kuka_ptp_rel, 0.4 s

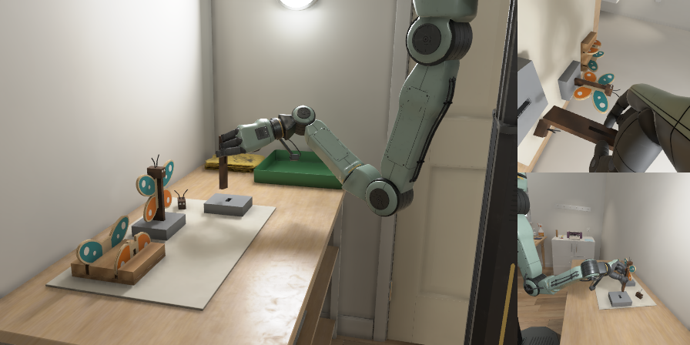R joints 24 8 116 61 -75 -118, 657 -43 176, 92 -3 -39, 8 99 12, 12, tips 22 35 129, 23 79 130, 8 54 75, -14 51 67. Torso joints 590. Base. Camera 44 1234 521, 35 -90 -27, -93 -36 0

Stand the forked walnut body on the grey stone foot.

PTP_REL {A1 2.27, A2 0.15, A3 -3.77, A4 5.49, A5 -6.51, A6 -12.44}
GRIP(0.0)
